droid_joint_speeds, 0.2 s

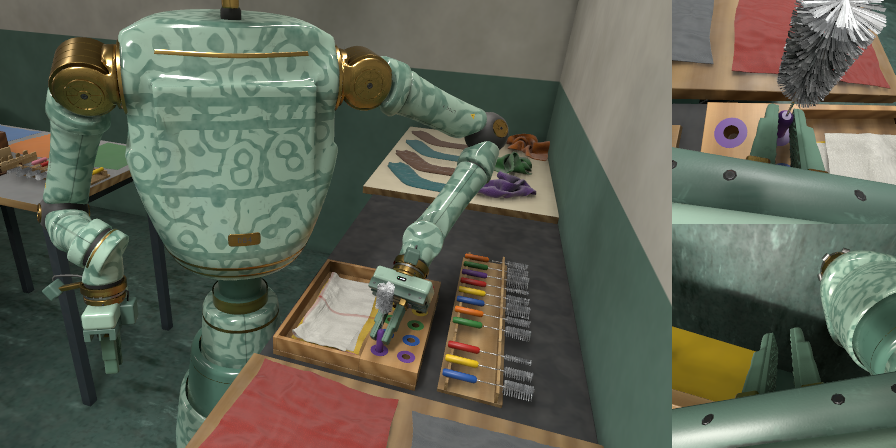R joints -19 20 -13 134 147 123 75, 247 -237 46, 13 -1 -99, -99 9 -13, 15. L joints -1 73 -54 123 -24 -13 73, 309 224 76, 56 -58 -59, -72 -70 0, 13. Torso joints 405. Base. Camera 987 -77 646, -86 26 -43, 27 96 5

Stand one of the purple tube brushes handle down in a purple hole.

[0.00, 0.00, 0.00, 0.00, 0.00, 0.00, 0.00, 0.86, -0.01, -0.02, 0.00, -0.02, -0.01, 0.01, 0.00, 0.91, 0.000, 0.000, 0.000, 0.00]
